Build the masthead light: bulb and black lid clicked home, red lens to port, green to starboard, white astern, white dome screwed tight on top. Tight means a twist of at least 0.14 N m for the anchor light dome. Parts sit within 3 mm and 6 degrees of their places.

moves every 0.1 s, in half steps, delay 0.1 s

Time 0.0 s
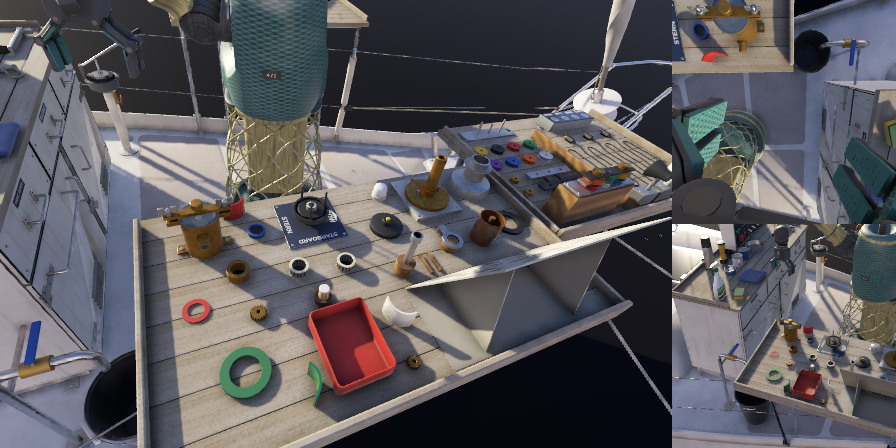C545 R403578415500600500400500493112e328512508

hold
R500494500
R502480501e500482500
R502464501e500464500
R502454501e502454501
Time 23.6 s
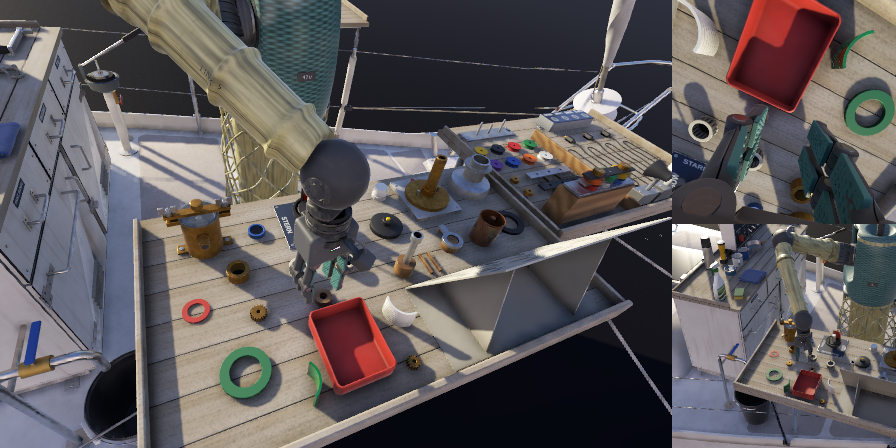C545 R509625337500600501413501450046e419523401

R506514385497534500500e562552473
R505534407497526500500
R505552432497520500500
R503550464
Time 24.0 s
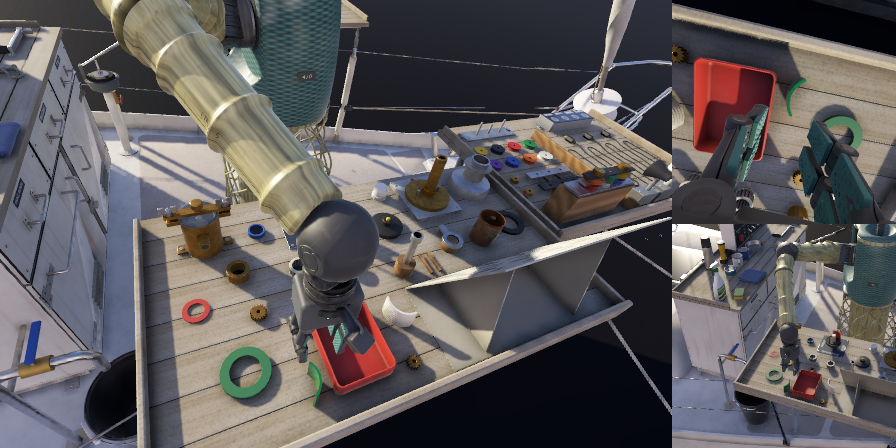C545 R510629313500600501404501472046e432534395

R503534490
R502516501
hold
hold
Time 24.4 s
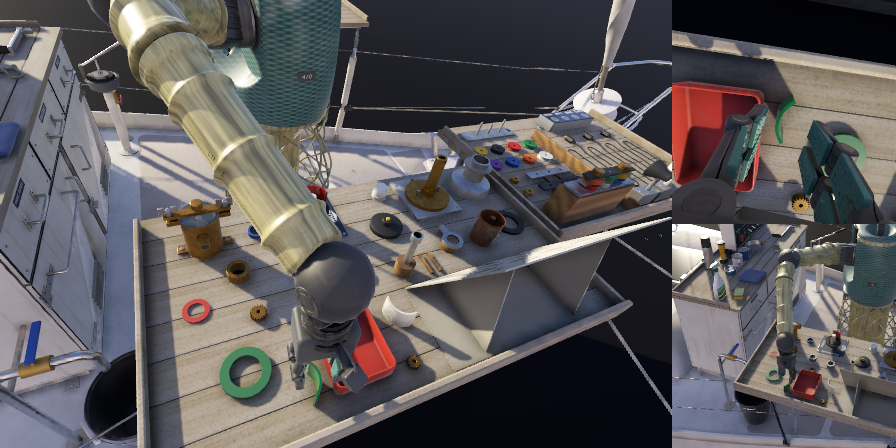C545 R511636308500600501403500477046e436540393

hold
R501512498500500500476
R502522497
R504530495
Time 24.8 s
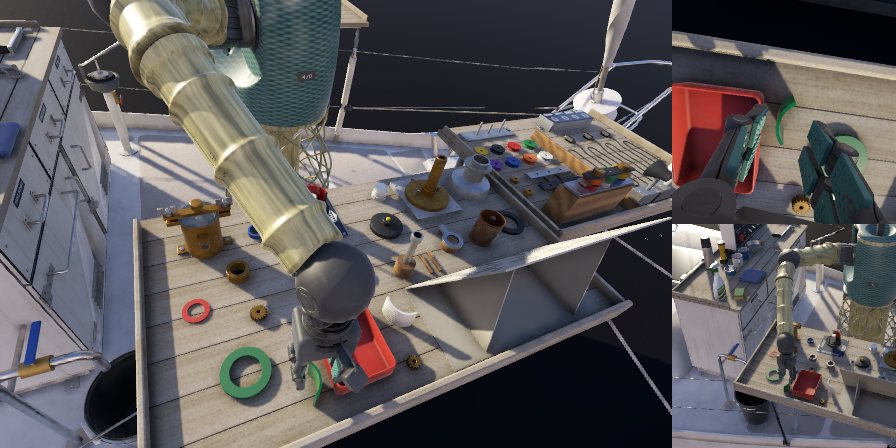C545 R511638308500600500403500477041e437542393

R502528497
R500526500e499518494
R502522501
R502512501
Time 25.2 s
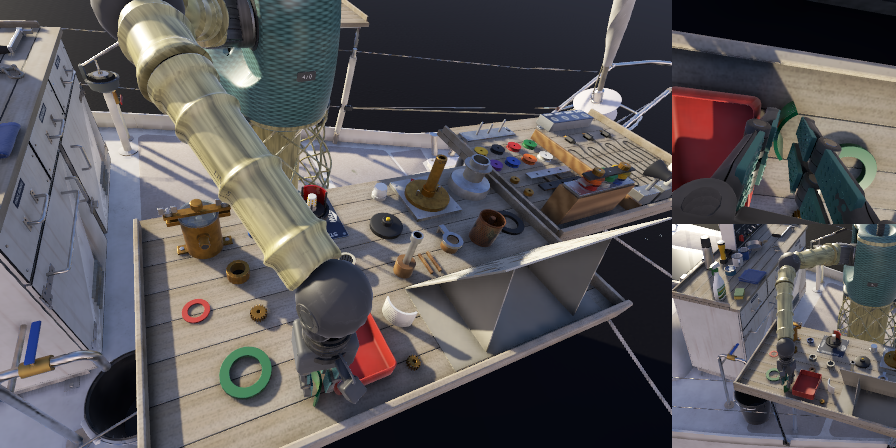C545 R511644307500600501403500477022e437544392

R500502500
hold
R499498502500500500487
hold
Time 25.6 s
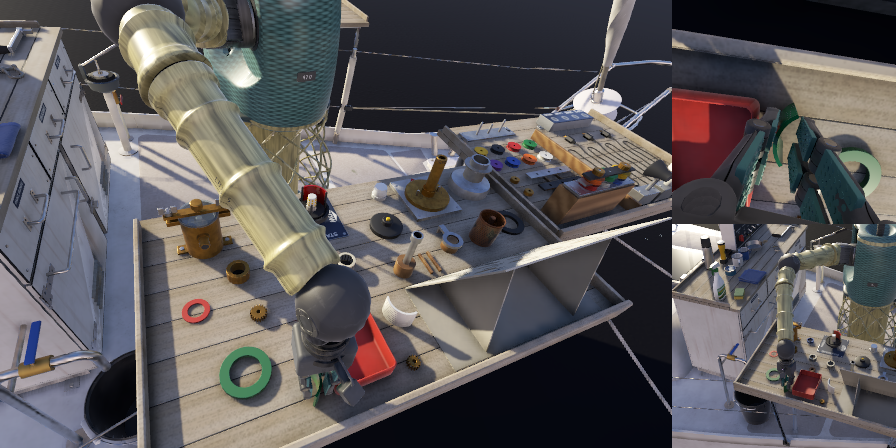C545 R511646307500600500403500477022e437545392

hold
hold
hold
hold
R502472501500502500500
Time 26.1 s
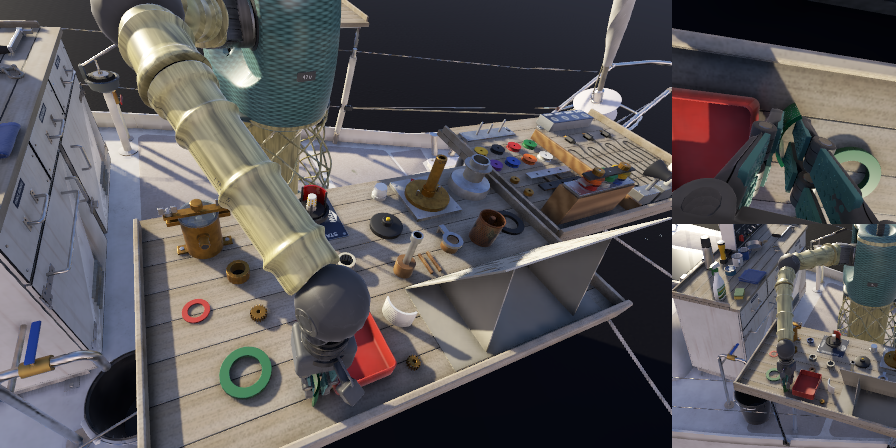C545 R511646307500600501403500477014e437545392

R502442501500504500500
R502408501499510502500e493458515
R502390507499516502500
R503386525500520500500
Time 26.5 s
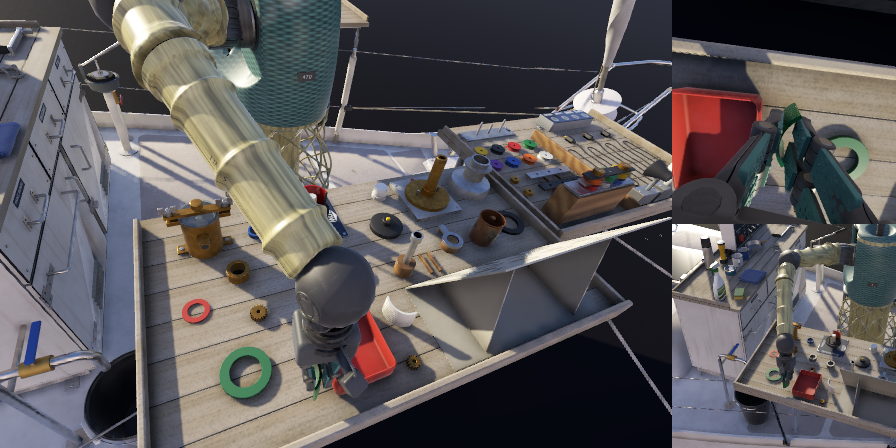C545 R511635307500600500402500481014e436540394

R502396552500524500500
R500426584500526500500e459418539
R499458611500526500500e451422540
R500486622503526500500e455428544
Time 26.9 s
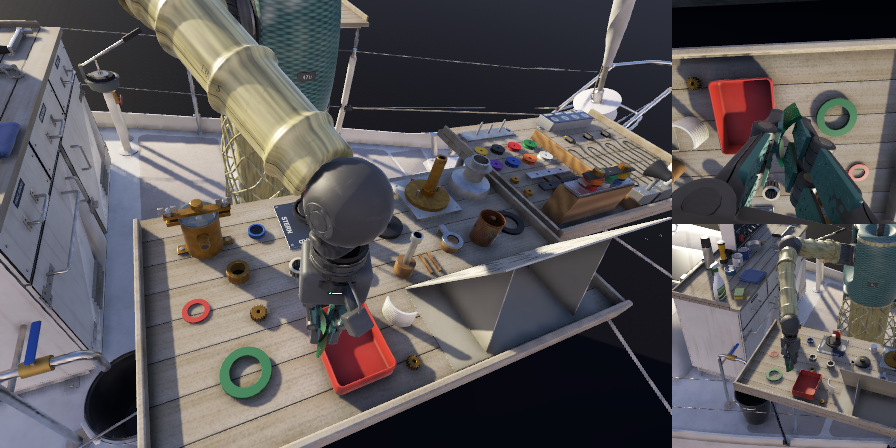C545 R511613318500600499400500498014e431523401

R501496625503528500500e465434544
R502500626503528500500e473438545
R502500626502528501500e481438546
R502500626502528501500e487440549
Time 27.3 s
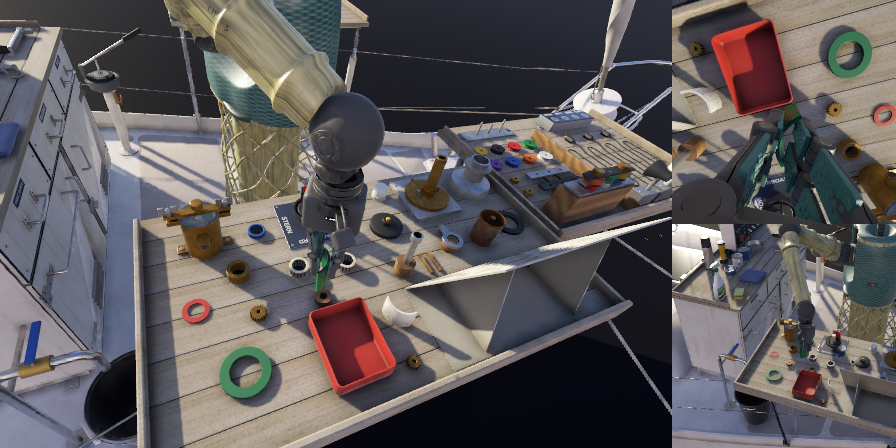C545 R511611344500600499402500518014e422507411

R501500625503528500500e492442549
R502500626503528500500e496442553
R501500628503526500500e502444555
R501502628502524501500e507446556
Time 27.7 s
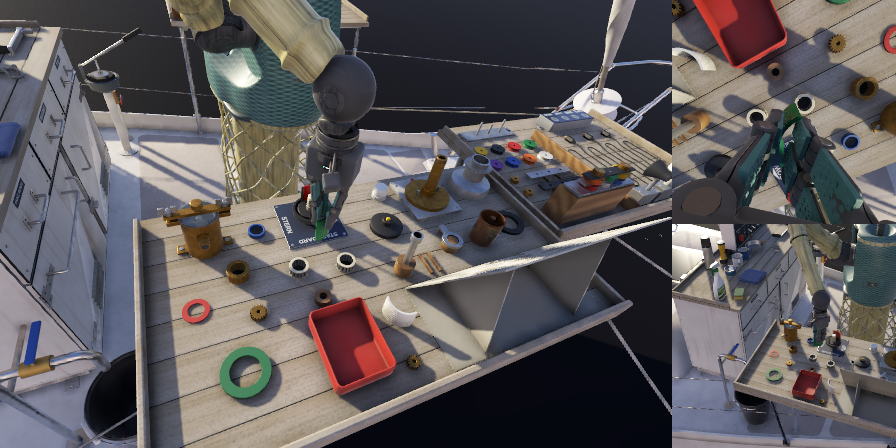C545 R511611371500600499408501539014e420493423

R500506622502522501500e511452554
R502522608503518500500e519462543
R502536588503514500500e528476529
R502540552e527492508
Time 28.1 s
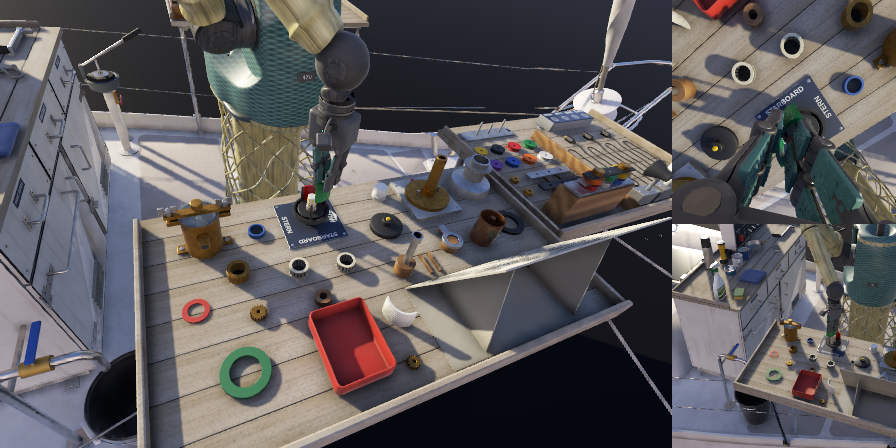C545 R510613397500600499416500554014e423483435

R501534518500502500500e518504494
R500518503e507506491
R500506500e502502497
hold
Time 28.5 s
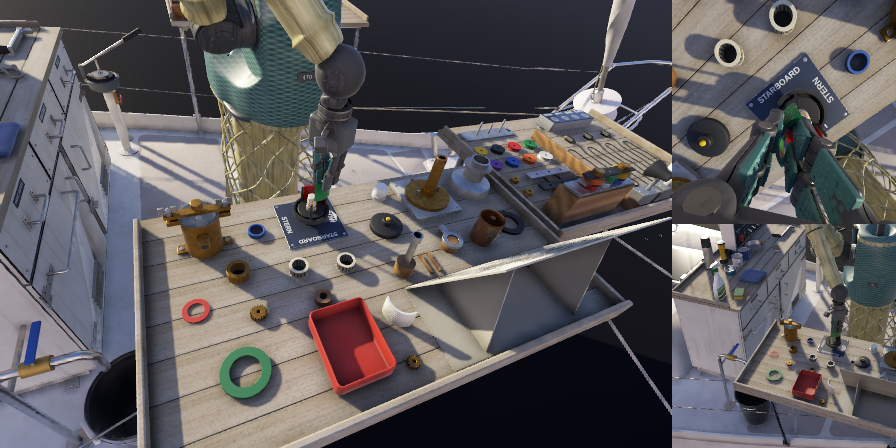C545 R511620404500600500418500557014e427482435

hold
R502508501503498502500
R503518500503496505500
R503526500
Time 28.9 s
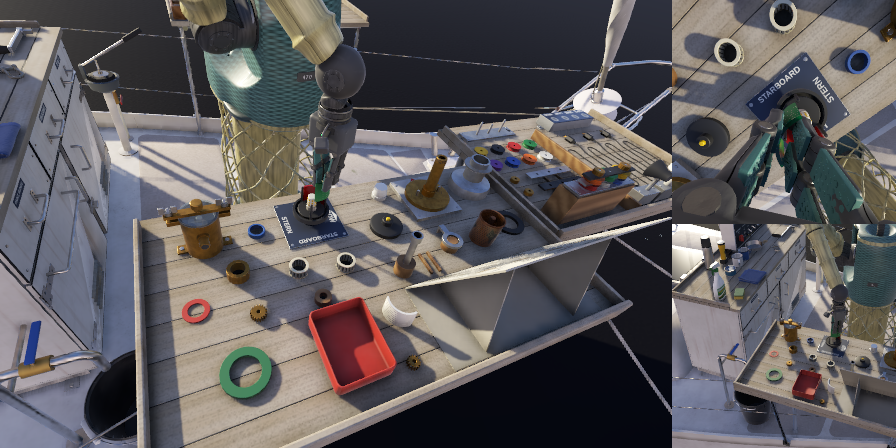C545 R511621404499600501417499556014e428482435

R503530500
R499538502
R496544502e520516480
R499540502
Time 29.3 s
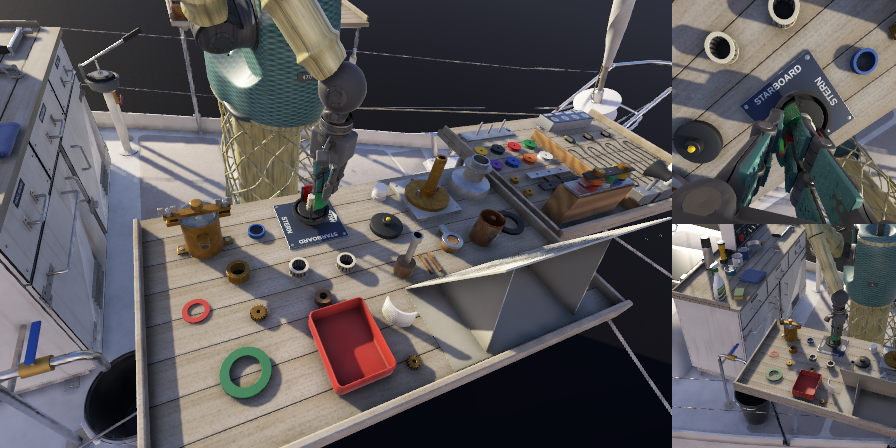C545 R511628404498600501417497555014e433485432

R502532501
R502522501
R499518502
hold
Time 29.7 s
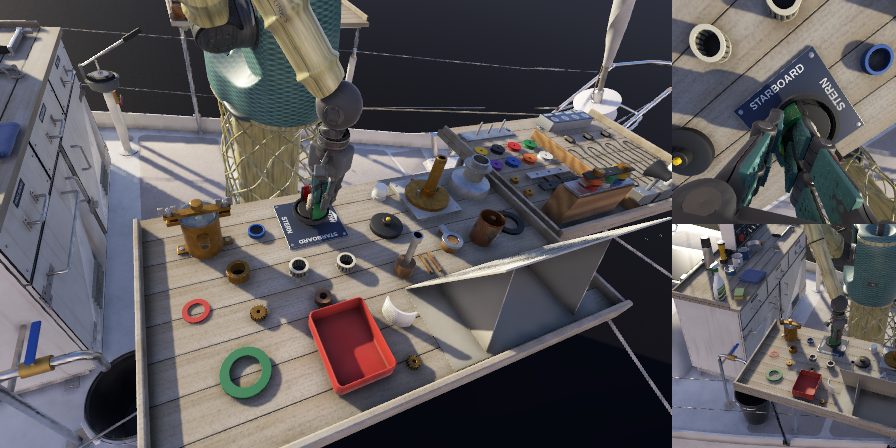C545 R511635404498600501417497555014e437487429

R500504500
hold
hold
R500504500502500501510
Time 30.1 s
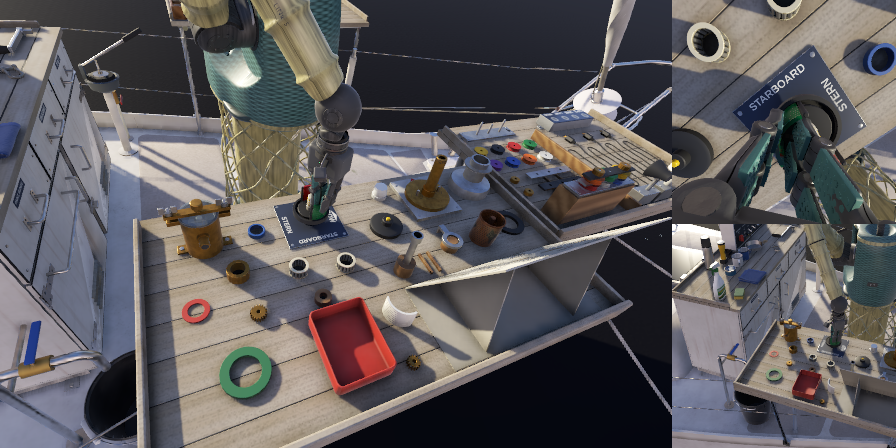C545 R511636404498600501417498555014e438488428

R499504502500500500504
hold
hold
hold
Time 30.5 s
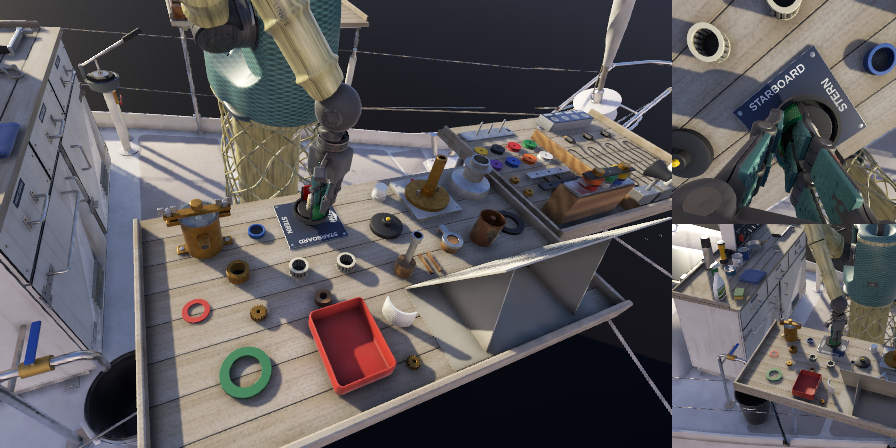C545 R511636404498600501417498555014e438488429

hold
hold
hold
hold
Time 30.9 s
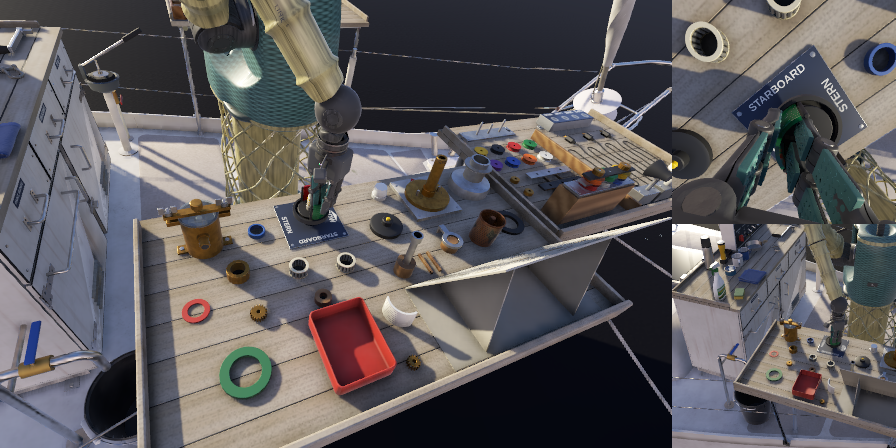C545 R511637404498600501417498555018e438488428

hold
R502472501500500497500
R505448494498496496500e458486515
R523444465498478496500e459508491
R546458429498458499528e474538459
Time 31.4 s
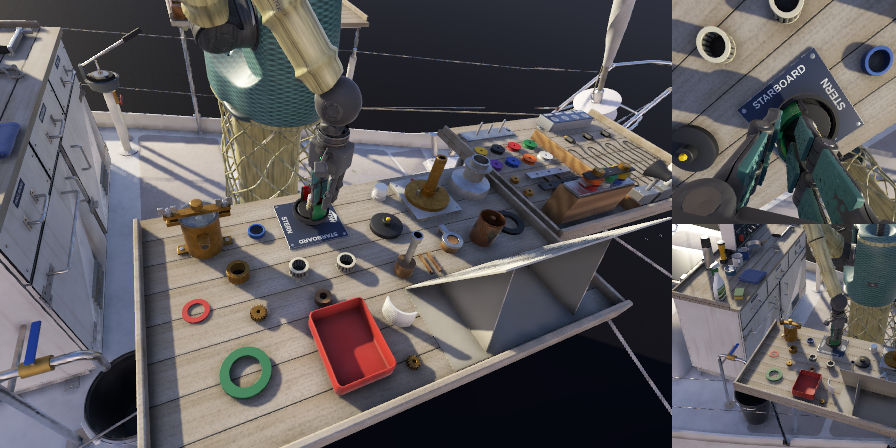C545 R511631404499600500416499554018e434486430

R559480402500440500500e491564434
R566496394502426501500e504580424
R566500394500418500500e514588424
R567502395498414499500e522588430
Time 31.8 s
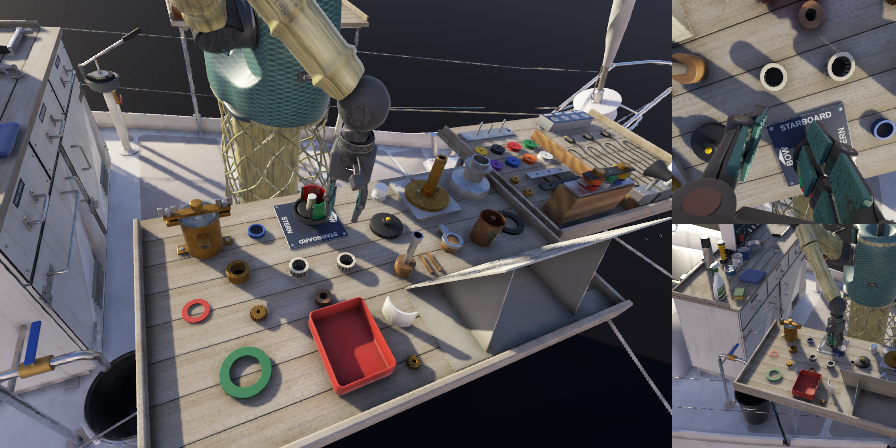C545 R523625385500600501401500514046e431498418

R568504394498414499500e529588437
R568504394498414499500e538586446
R567506395498418499500e550586453
R563512400498424499500e557584460
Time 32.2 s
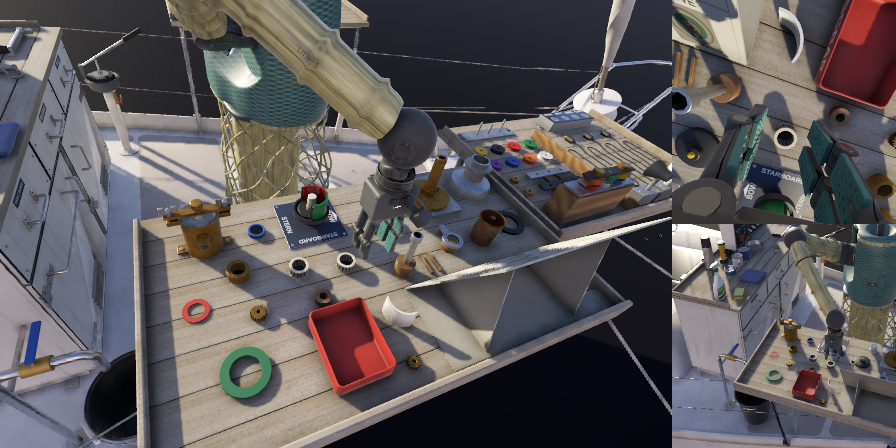C545 R537625362500600501413500451046e437517404

R555534414498436499500e560582466
R543554432498452499500e551574474
R526552464498472499500e534552483
R509538489e512526491
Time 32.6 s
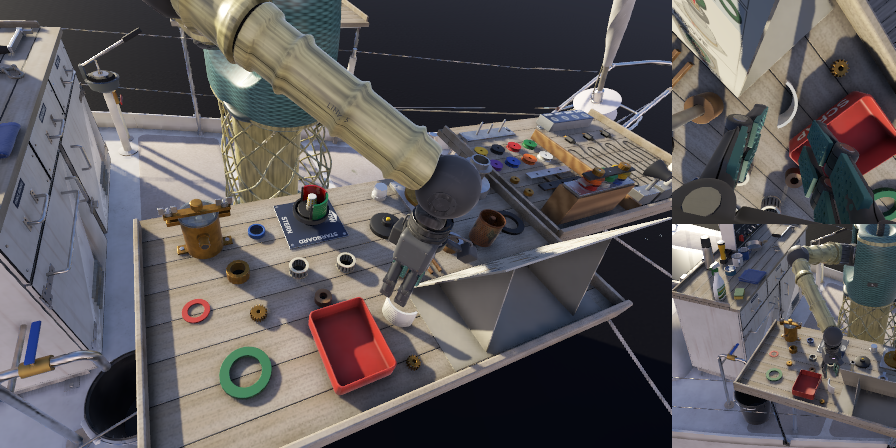C545 R549632344499600501445501417046e449535397

R502518501
hold
hold
hold
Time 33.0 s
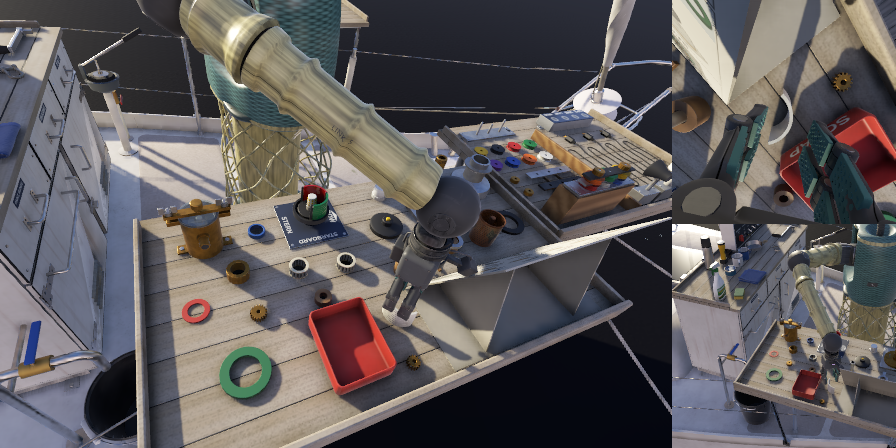C545 R550637342500600500448500414046e451538396

R502522497500498500484
R505544497
R506546499
R503532500
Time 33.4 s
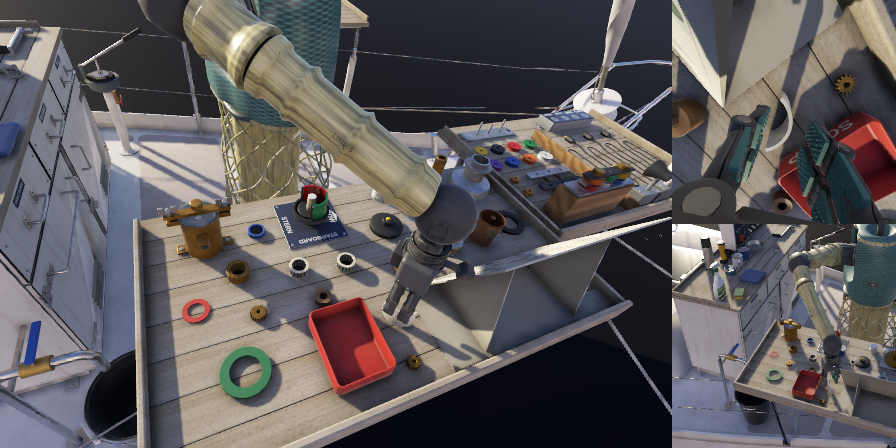C545 R551641342500600500449500414032e452541395

R499512502
hold
hold
R502500501500500500479
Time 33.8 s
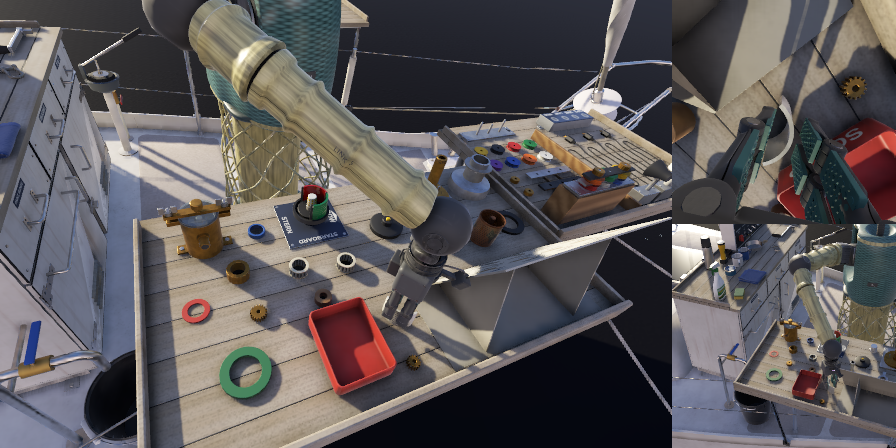C545 R551646342500600500449500414030e453543395

hold
R500498500
hold
hold
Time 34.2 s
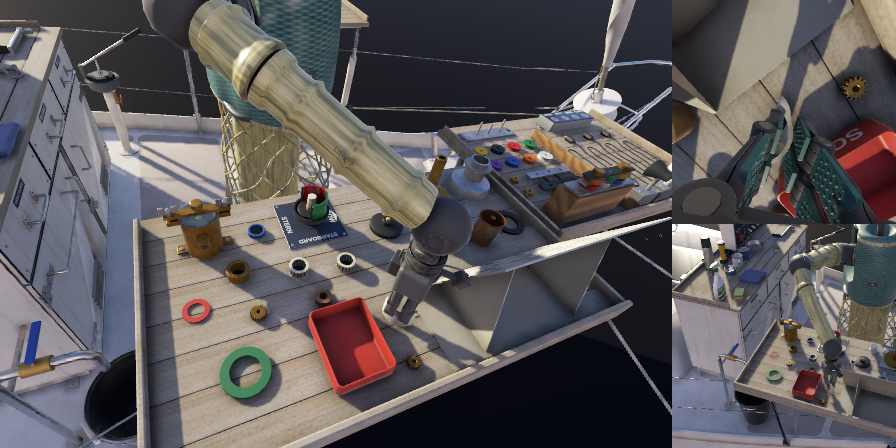C545 R551646342500600500449500414014e453543395

hold
R502474501e493492502
R502444501500502500500e489476507
R500410500500508500500e489456514
R496390505500516500500e485444519
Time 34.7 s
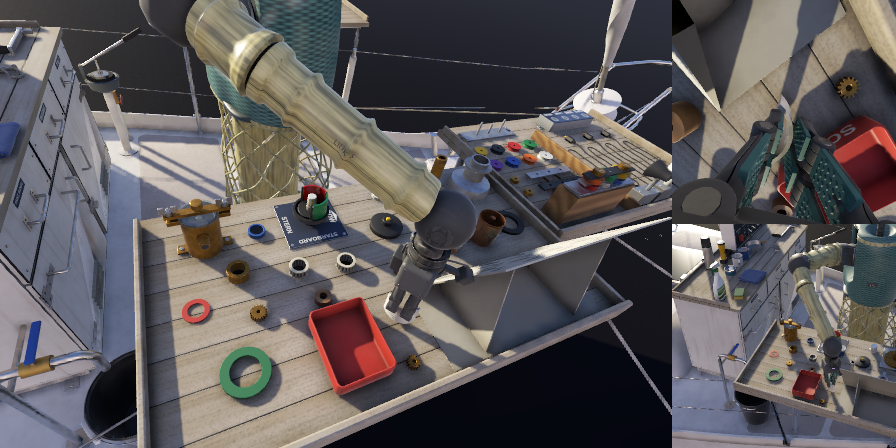C545 R551640342500600500448500414013e452540395

R484386520499520502500e470432525
R468398541499522502500e453428527
R447430565500522500500
R430462582503524500500
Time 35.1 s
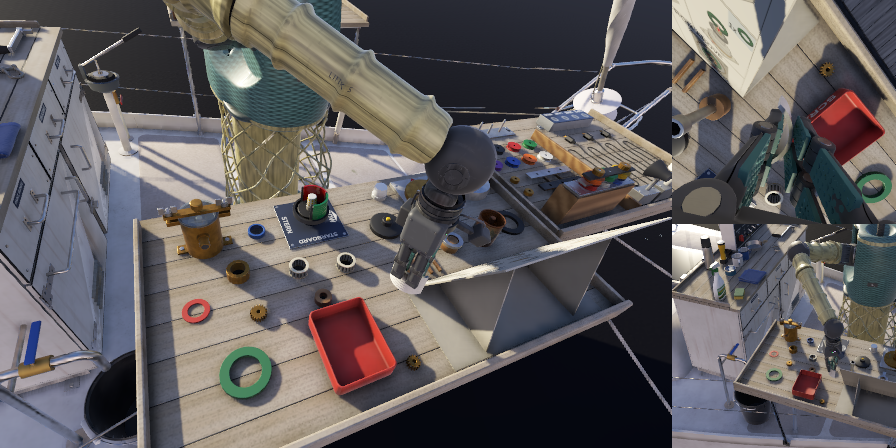C545 R547617346500600499437499422013e445526400

R424486593503524500500e414444529
R422496596502524501500e415452530
R421500598502526501500e418454533
R421500598502526501500e423456536
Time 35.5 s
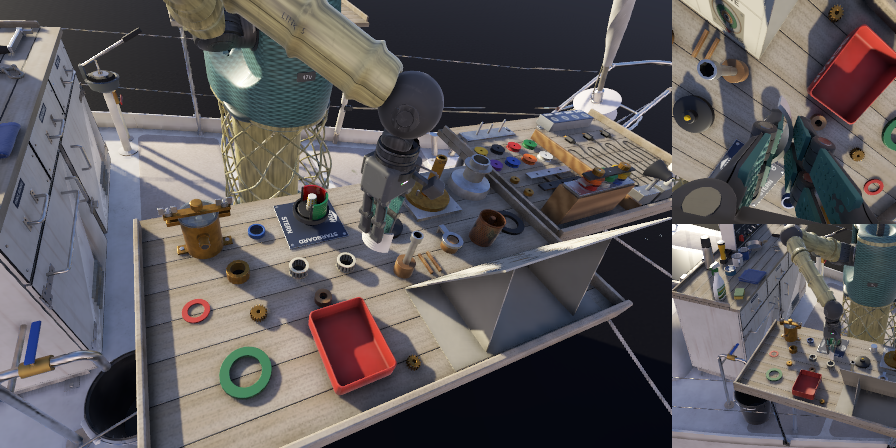C545 R531612365501600499424500435013e426512407

R421500598502524501500e423458539
R422500596504522501500e427464542
R419502597504522501500e427466544
R420506595502522501500e430470544
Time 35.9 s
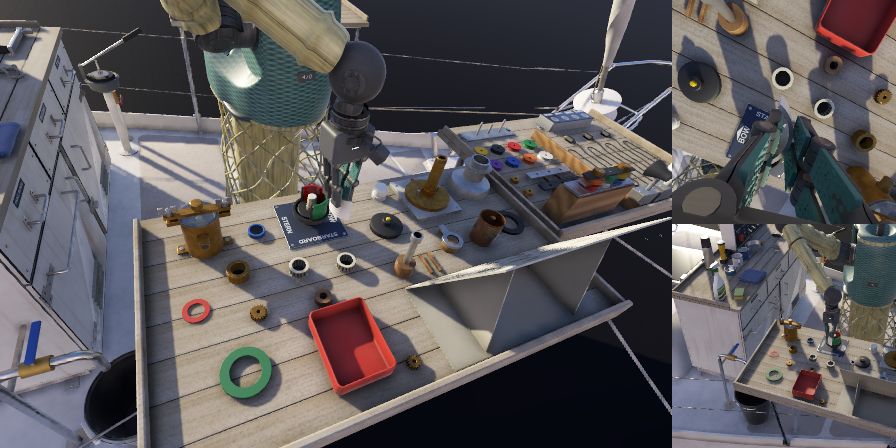C545 R514612386501600499413500450013e409503416

R430520585502518501500e443480534
R446534569502512501500e464492520
R469540539502508501500e486500504
R489534514e505506494
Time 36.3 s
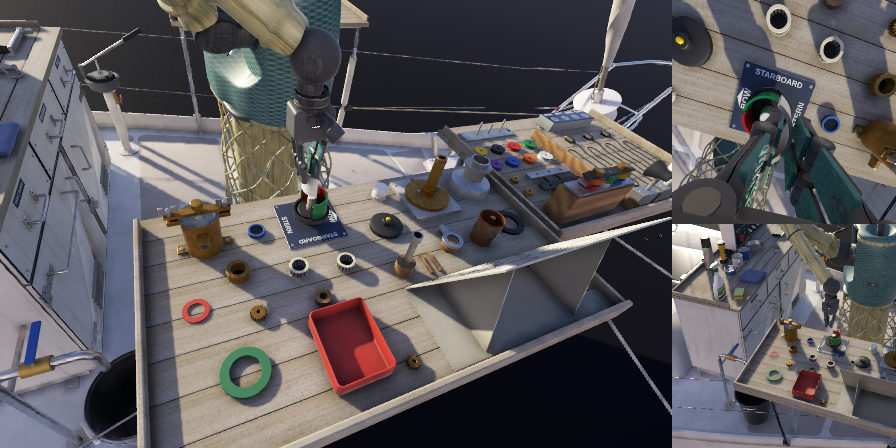C545 R499616404501600499408500462013e396498424

R500520503502500501500
hold
R500500500
hold
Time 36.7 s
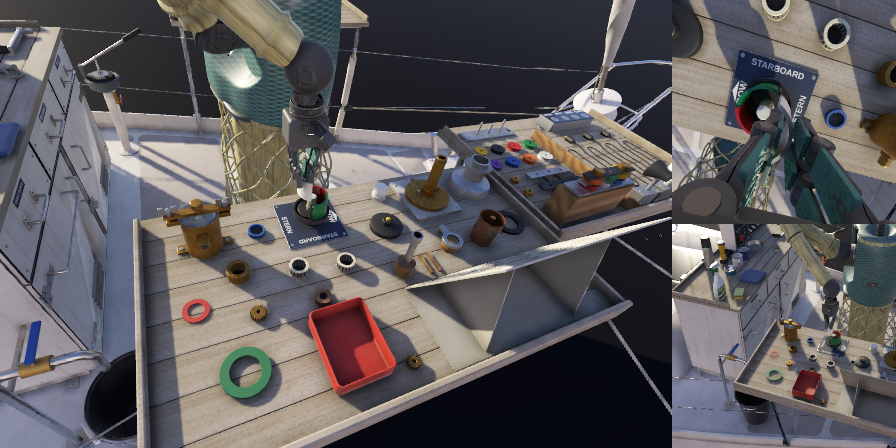C545 R497620406500600500407500463013e397499423

hold
hold
R502506501
R499516502500502500500
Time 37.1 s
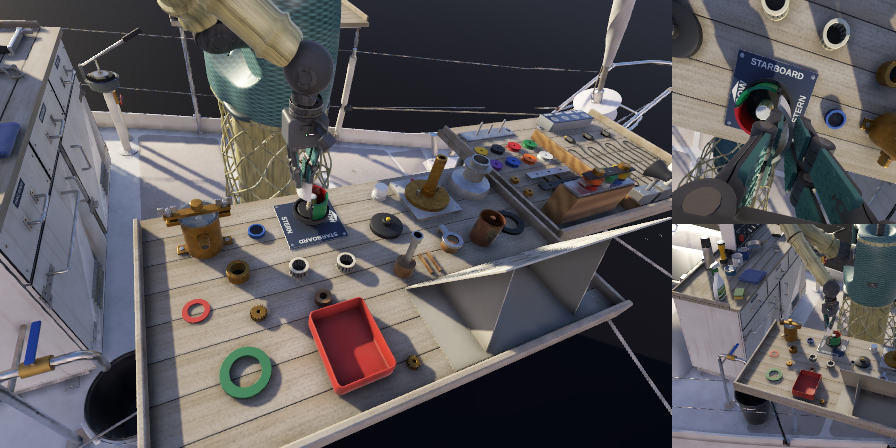C545 R497621406500600500407500463013e397499423

R500524500
R502528501
R502538501e518512484
R502544501e519514482
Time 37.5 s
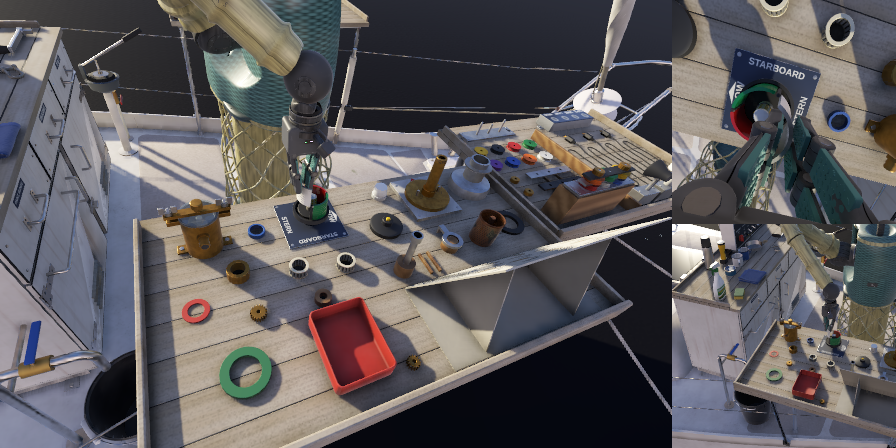C545 R497625406500600500407500464013e400500421

R502542501e518512484
R502532501e514510488
R502522501e512506491
R502518501e511504493
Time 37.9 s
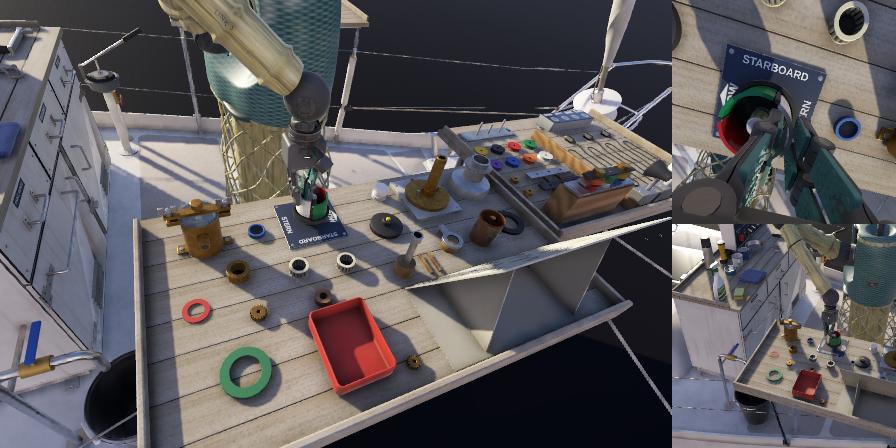C545 R497634406500600500407500464013e404502418

Re505502497
hold
hold
R500504500500500500510
R502504501500500500505
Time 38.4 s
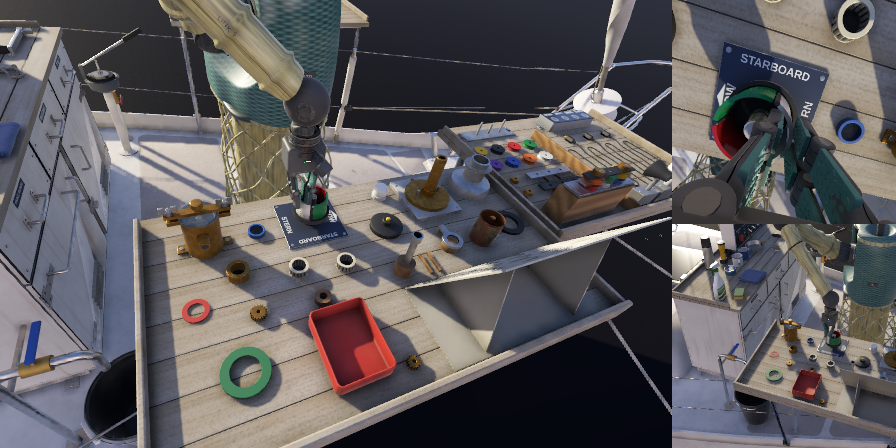C545 R497636406500600500407500464013e405503417

hold
hold
hold
hold
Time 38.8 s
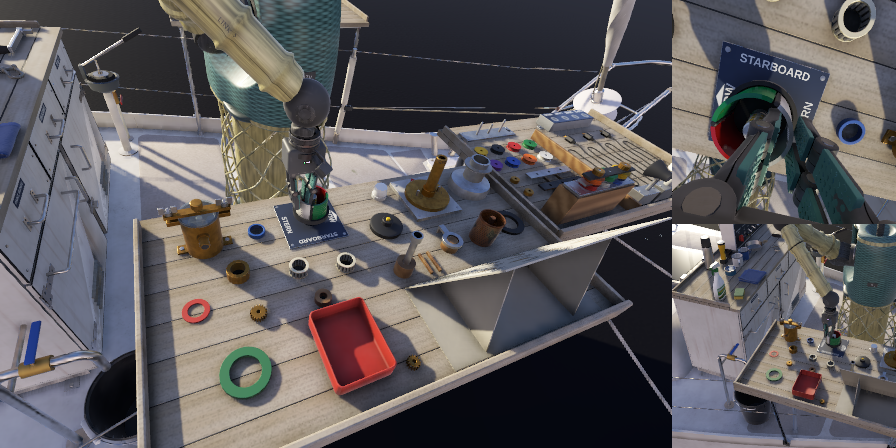C545 R497637406500600500407500464018e405503417

R502474501
R509448502500498500500e478486515
R544442502498482499500e506492505
R583458504500464500534e550500488
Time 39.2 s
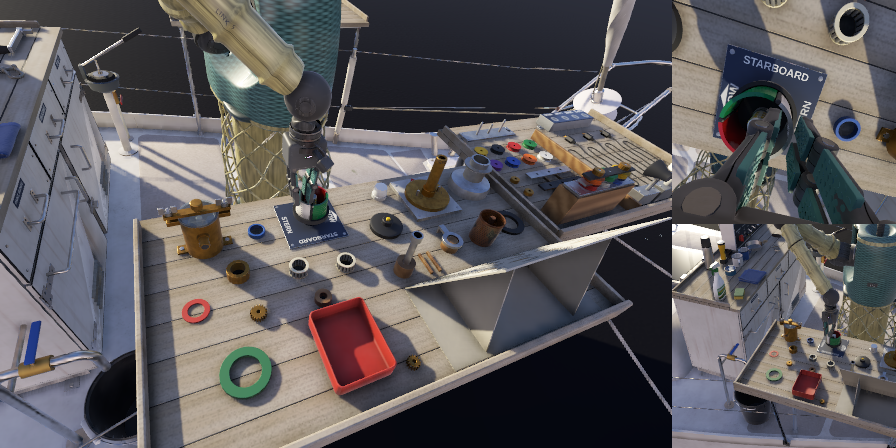C545 R498631406500600500407500463019e403501419

R612478504502450501500e579512473
R623492505500440500500e593524466
R623498508500436500500e595534463
R621502508501432498500e596540466
